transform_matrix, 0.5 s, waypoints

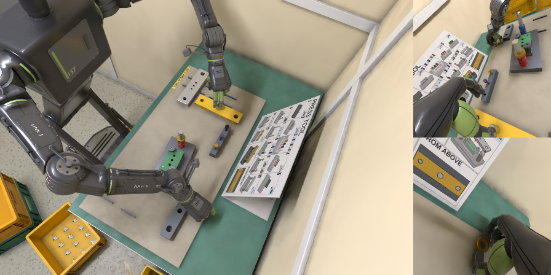R 664 -178 5, -1 0 -100, 100 -8 0, 14, tips 17 26 106, 18 66 108, 6 44 68, -10 40 61, -21 40 55. L 511 206 155, 0 0 -100, -71 71 0, 70, tips 15 -4 124, 24 -89 126, 7 -89 125, -10 -40 66, -21 -40 59. Base. Camera 719 -380 972, -16 44 -88, 89 46 7
right matrix: 0.083 0.996 -0.005 0.664 0.997 -0.083 -0.001 -0.178 -0.002 -0.005 -1.000 0.005; gripper: 0.014; thumb: 0.017 0.026 0.106; index: 0.018 0.066 0.108; middle: 0.006 0.044 0.068; ring: -0.010 0.040 0.061; little: -0.021 0.040 0.055
left matrix: -0.709 -0.705 0.000 0.511 -0.705 0.709 -0.004 0.206 0.003 -0.003 -1.000 0.155; gripper: 0.070; thumb: 0.015 -0.004 0.124; index: 0.024 -0.089 0.126; middle: 0.007 -0.089 0.125; ring: -0.010 -0.040 0.066; little: -0.021 -0.040 0.059
base: 0.000 0.000 0.000

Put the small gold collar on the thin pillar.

right matrix: 0.083 0.996 -0.006 0.664 0.997 -0.083 -0.001 -0.178 -0.002 -0.005 -1.000 0.019; gripper: 0.000; thumb: 0.017 0.028 0.105; index: 0.018 0.062 0.106; middle: 0.006 0.045 0.065; ring: -0.010 0.041 0.059; little: -0.021 0.041 0.053
left matrix: -0.709 -0.705 0.000 0.511 -0.705 0.709 -0.003 0.206 0.003 -0.002 -1.000 0.155; middle: 0.007 -0.090 0.125; ring: -0.010 -0.040 0.065
